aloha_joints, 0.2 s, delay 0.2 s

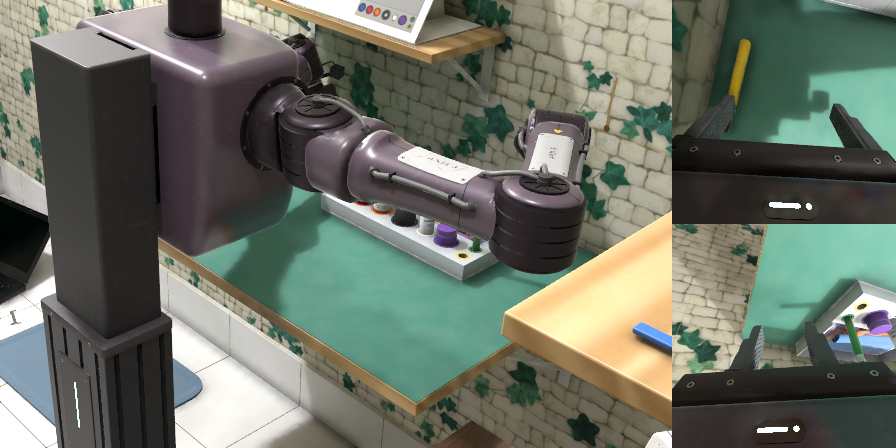R joints 99 87 -101 120 -57 -5 97, 484 -322 121, 46 21 -86, -42 91 0, 47. L joints 48 1 24 56 41 -107 40, 637 303 38, 11 -46 -88, -99 -14 -5, 110. Torso joints 699. Base. Camera -694 -990 852, 64 61 -48, 71 -71 5
[0.834, 0.020, 0.417, 0.981, 0.721, -1.873, 0.699, 1.00, 1.720, 1.527, -1.769, 2.102, -0.998, -0.095, 1.684, 0.43, 0.699, 0.000, 0.000, 0.000]

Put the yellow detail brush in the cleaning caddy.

[1.012, 0.070, 0.507, 0.652, 0.583, -1.829, 0.677, 1.00, 1.721, 1.528, -1.768, 2.103, -0.998, -0.094, 1.684, 0.43, 0.699, 0.000, 0.000, 0.000]
